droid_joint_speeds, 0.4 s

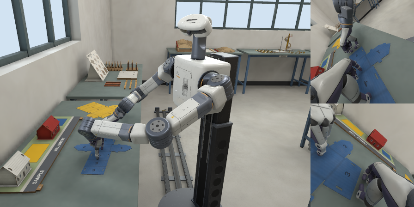R joints 30 42 -55 120 10 -94 80, 488 -203 2, 4 -2 -100, 92 -40 4, 4, tips 18 33 106, 18 61 108, 6 43 74, -10 40 66, -21 39 60. L joints 65 11 -72 57 99 -76 -76, 565 -25 15, 0 -1 -100, 40 92 -1, 48, tips 14 -4 123, 15 -90 124, 6 -44 74, -10 -40 66, -21 -39 60. Torso joints 691. Base. Camera 721 1020 673, -37 -86 -36, -92 39 2

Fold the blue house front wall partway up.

[0.01, -0.08, -0.03, -0.07, -0.05, 0.00, 0.00, 0.95, 0.000, 0.000, 0.000, 0.000, 0.000, 0.000, 0.000, 0.000, 0.000, 0.000, 0.000, 0.000, 0.000, 0.000, 0.000, 0.00, 0.00, 0.00, 0.00, 0.00, 0.00, 0.00, 0.52, 0.000, 0.000, 0.000, 0.000, 0.000, 0.000, 0.000, 0.000, 0.000, 0.000, 0.000, 0.000, 0.000, 0.000, 0.000, 0.000, 0.000, 0.000, 0.000]
